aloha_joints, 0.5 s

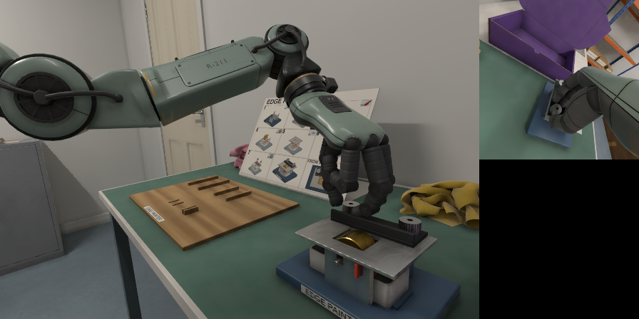R joints 24 52 54 -37 -98 74, 685 -406 100, 0 0 -100, -29 -96 0, 29, tips 19 32 149, 30 80 150, 8 80 150, -13 48 78. Torso joints 576. Camera 310 -566 251, 68 70 -20, 71 -70 -7
[0.427, 0.913, 0.935, -0.645, -1.715, 1.298, 0.25, 0.019, 0.032, 0.149, 0.030, 0.080, 0.150, 0.008, 0.080, 0.150, -0.013, 0.048, 0.078, 0.576]

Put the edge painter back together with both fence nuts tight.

[0.423, 0.899, 1.024, -0.659, -1.754, 1.269, 0.38, 0.019, 0.023, 0.149, 0.031, 0.089, 0.150, 0.008, 0.089, 0.150, -0.013, 0.048, 0.080, 0.576]
